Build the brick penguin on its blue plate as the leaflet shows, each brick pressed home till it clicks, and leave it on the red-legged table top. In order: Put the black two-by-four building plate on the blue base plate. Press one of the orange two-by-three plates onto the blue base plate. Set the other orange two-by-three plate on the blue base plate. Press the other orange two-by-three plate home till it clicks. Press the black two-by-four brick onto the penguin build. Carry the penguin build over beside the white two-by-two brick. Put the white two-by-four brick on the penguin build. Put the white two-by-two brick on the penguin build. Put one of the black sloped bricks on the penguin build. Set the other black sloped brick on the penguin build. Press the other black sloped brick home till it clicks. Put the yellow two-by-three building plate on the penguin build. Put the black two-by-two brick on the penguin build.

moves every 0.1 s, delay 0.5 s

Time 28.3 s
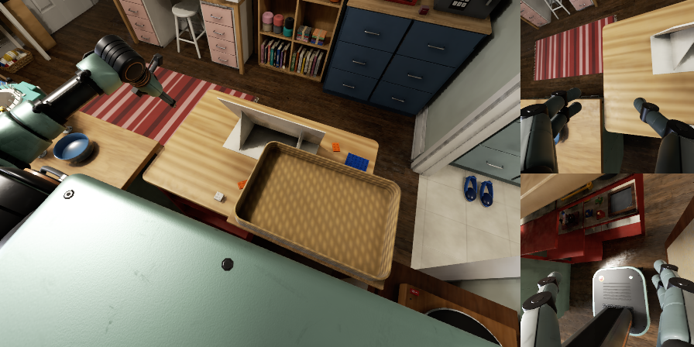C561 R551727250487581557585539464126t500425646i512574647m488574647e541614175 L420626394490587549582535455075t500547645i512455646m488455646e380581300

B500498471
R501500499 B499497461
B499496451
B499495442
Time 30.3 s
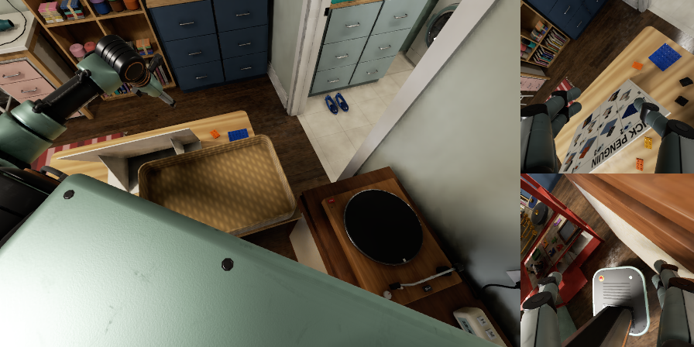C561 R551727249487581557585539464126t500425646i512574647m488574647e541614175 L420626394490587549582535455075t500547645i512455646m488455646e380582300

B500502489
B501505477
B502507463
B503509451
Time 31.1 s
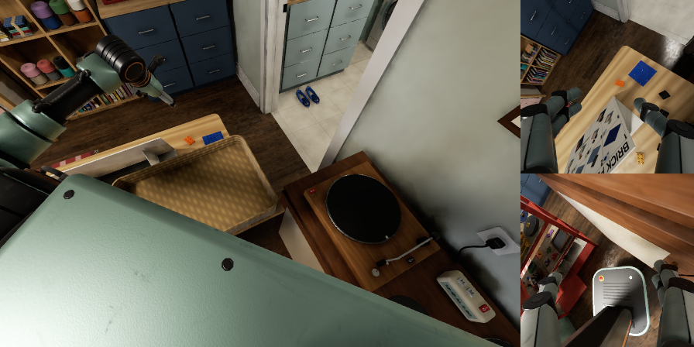C561 R551727250487581557585539464126t500425646i512574647m488574647e541614176 L420626394490586549582535455075t500547645i512455646m488455646e380581301

B505514420
B505514420
B504514424
B504514428
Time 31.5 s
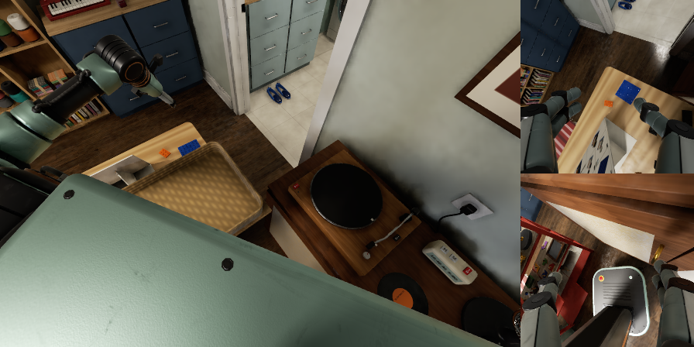C561 R551727249487581557585539464126t500425646i512574647m488574647e541614175 L420626394490587549582535455075t500547645i512455646m488455646e380581300

B504512436
B504510443
B503508453
B502507464
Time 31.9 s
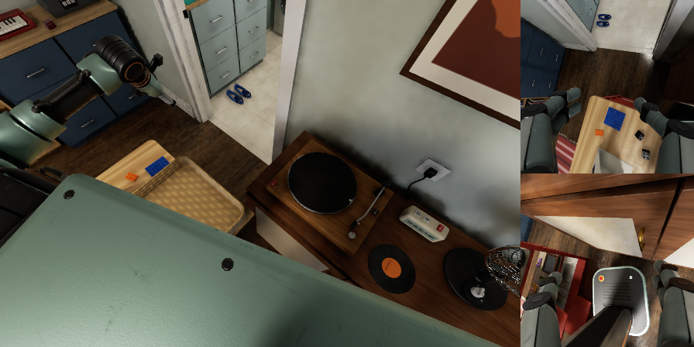C561 R551727249487581557585539464126t500425646i512574647m488574647e541614175 L420626394490587549582535455075t500547645i512455646m488455646e380581300

B501504478
hold
hold
hold
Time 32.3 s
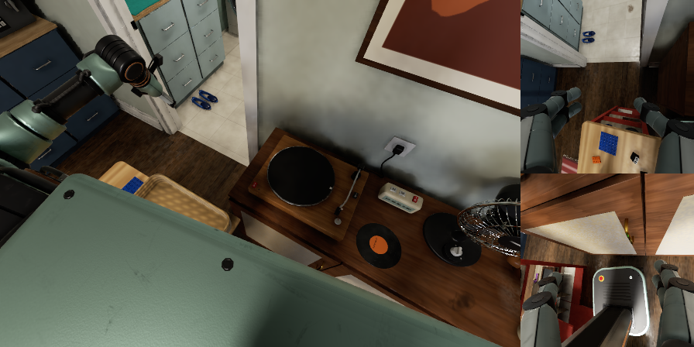C561 R551727249487581557585539464126t500425646i512574647m488574647e541614175 L420626394490587549582535455075t500547645i512455646m488455646e381581300

R501502499 L501501498 B500500499
R500509500e500509500 L501508499e500509500
R500517500e500518499 L501517500e500518500
R500522499e500523499 L501522500e500524501
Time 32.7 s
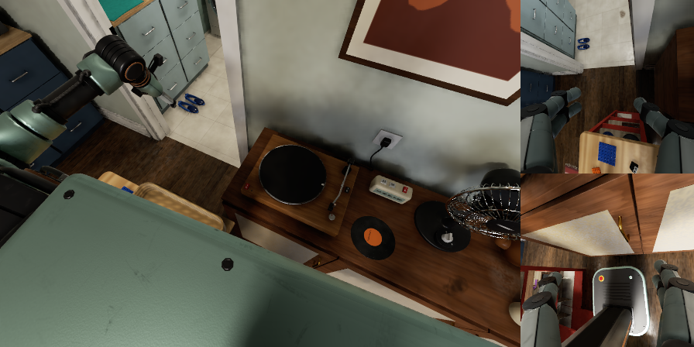C561 R551727249487581557585539464126t500425646i512574647m488574647e541614175 L420626394490587549582535455075t500547645i512455646m488455646e381581300

R500520498e500521498 L500519500e500521501
R501515499e500516499 L501513499e500515500
R501507499 L501505498
hold
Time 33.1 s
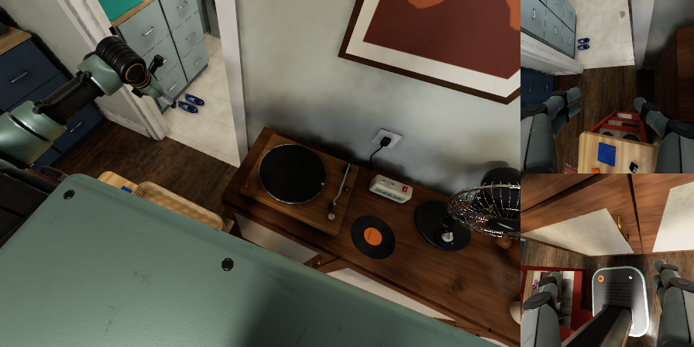C561 R551728250487581557585539464126t500425646i512574647m488574647e541615176 L420626394490587549582535455075t500547645i512455646m488455646e380582300

hold
hold
L500500499
L500504499500501499500
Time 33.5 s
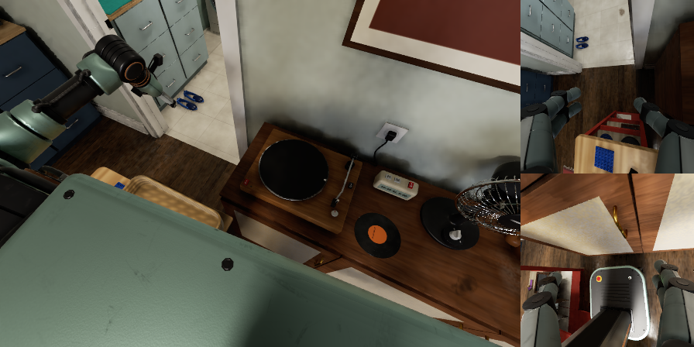C561 R551727249487581557585539464126t500425646i512574647m488574647e541614175 L420626394490587549582535455075t500547645i512455646m488455646e380581300

L497510499499502499500
L488525499499506501500
L479539499500509504500
L470550497500511509500
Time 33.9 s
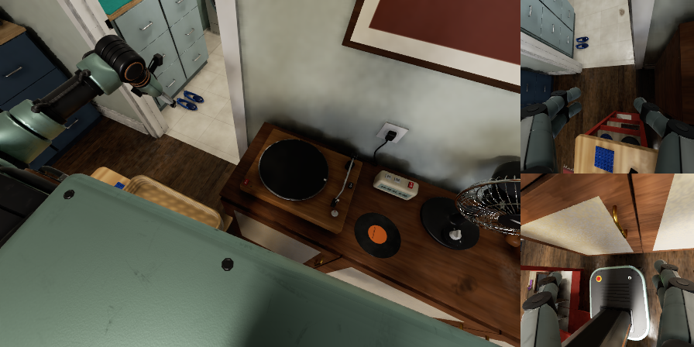C561 R551727249487581557585539464126t500425646i512574647m488574647e541614175 L420626394490587549582535455075t500547645i512455646m488455646e380581300

L466554496500513514500
L465555492499514516500
L467553487498514516500
L470552479496515515500
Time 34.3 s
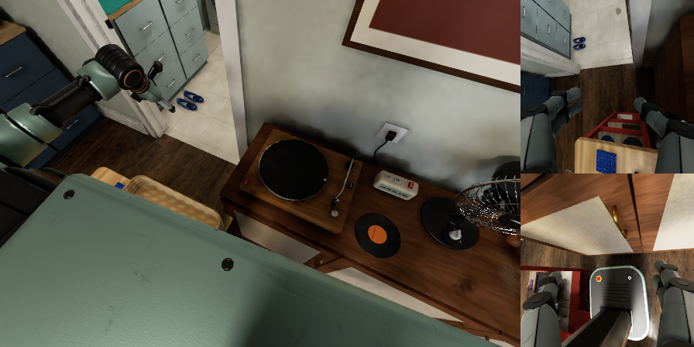C561 R551727249487581557585539464126t500425646i512574647m488574647e541614175 L415636394492587549578536449075t500547645i512455646m488455646e378580298

L475551470495516514500
L483546460493517512500
L493542452492518508500
L504532448491517499500
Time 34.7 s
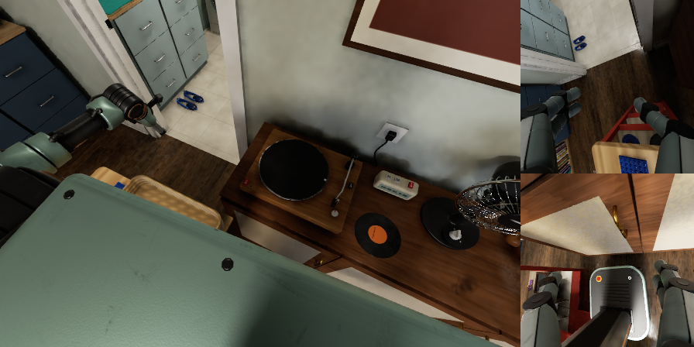C561 R551727249487581557585539464126t500425646i512574647m488574647e541614175 L400659391484585550558549435075t500547645i512455646m488455646e381590290

L511524446490516490500
L515516451490515485500
L517511456491513482500
L517506463493511482500
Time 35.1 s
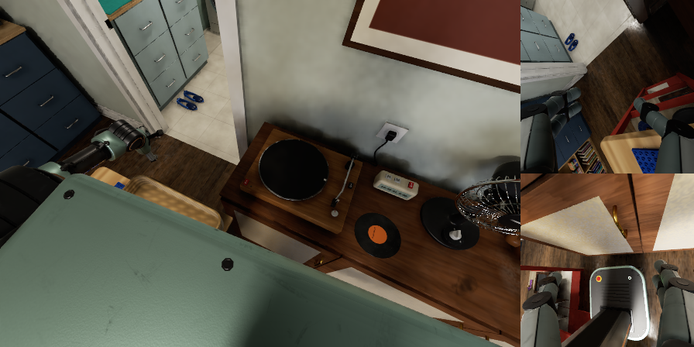C561 R551727249487581557585539464126t500425646i512574647m488574647e541614175 L392680376482587546530550419075t500547645i512455646m488455646e381594281

L516503470494508483500
L515501474495507484500
L516501475496507485500
L517501474496507485500
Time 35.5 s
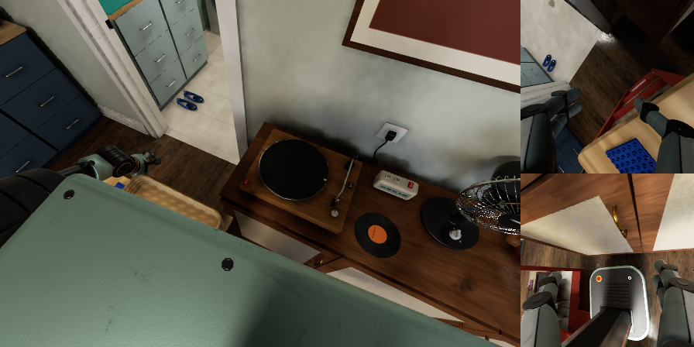C561 R551727250487581557585539464126t500425646i512574647m488574647e541614175 L398688355507593535518534408075t500547645i512455646m488455646e373582277

L520501469496507483500
L525500463496507480500
L527499463497506480500
L525497469497505484500
